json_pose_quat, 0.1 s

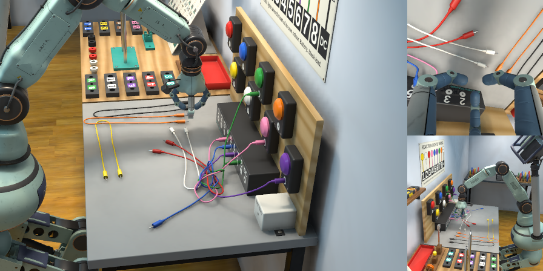R 496 98 97, 2 15 -99, 12 98 15, 30, tips 0 -23 133, 20 11 133, -20 12 133. Base. Camera 202 -1495 988, 18 84 -52, 98 -19 4
{"arm": {"position": [0.496, 0.098, 0.097], "rotation": [0.007, 0.063, 0.995, 0.073], "gripper": 0.030, "thumb": [0.000, -0.023, 0.133], "index": [0.020, 0.011, 0.133], "middle": [-0.020, 0.012, 0.133]}, "base": [0.000, 0.000, 0.000]}

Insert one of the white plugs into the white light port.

{"arm": {"position": [0.492, 0.107, 0.086], "rotation": [0.000, 0.002, 0.998, 0.060], "gripper": 0.031, "index": [0.021, 0.012, 0.132], "middle": [-0.021, 0.012, 0.132]}}
